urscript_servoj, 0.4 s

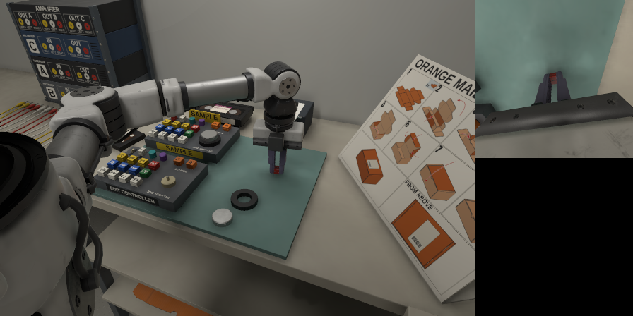R joints -49 86 90 90 94 90 -58, 796 39 7, -1 0 -100, 30 -96 0, 12. Torso joints 581. Base. Camera 227 -218 470, 69 45 -57, 52 -85 -4
servoj([-0.8558, 1.4983, 1.5753, 1.5703, 1.6396, 1.5706, -1.0149])
rq_move(228)
set_torso([0.581])
set_base([0.000, 0.000, 0.0000])

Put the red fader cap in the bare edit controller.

servoj([-1.0202, 1.5442, 1.5214, 1.6449, 1.5932, 1.6244, -0.8956])
rq_move(255)
set_torso([0.584])
set_base([0.000, 0.000, 0.0001])
